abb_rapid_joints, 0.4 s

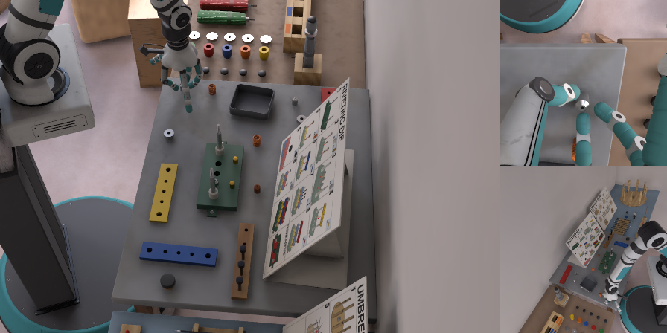R joints -19 29 130 -1 21 7, 426 122 24, 0 -1 -100, 98 22 0, 26, tips 0 -21 146, 113 -37 129, 13 17 147, -13 17 147, -113 -37 129. Torso joints 686. Base. Camera 191 -1216 1346, 19 59 -79, 95 -31 0
MoveAbsJ [-18.5,29.4,130.0,-0.7,20.7,6.6], vmax, fine, tool0;
g_MoveTo 26.4;
Set_thumb [0.0,-21.0,146.2];
Set_index [112.7,-37.0,128.9];
Set_middle [12.6,17.1,146.8];
Set_ring [-12.8,17.1,146.5];
Set_little [-113.1,-36.8,128.9];
Set_torso [686.1];
Set_base [0.0,0.0,0.0];

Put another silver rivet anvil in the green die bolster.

MoveAbsJ [-18.5,29.4,130.1,-0.6,20.6,6.6], vmax, fine, tool0;
g_MoveTo 17.5;
Set_thumb [0.0,-17.0,146.2];
Set_index [112.7,-36.9,129.0];
Set_middle [9.6,13.0,146.8];
Set_ring [-9.8,13.1,146.5];
Set_little [-113.6,-37.1,128.4];
Set_base [-0.1,0.0,0.0];
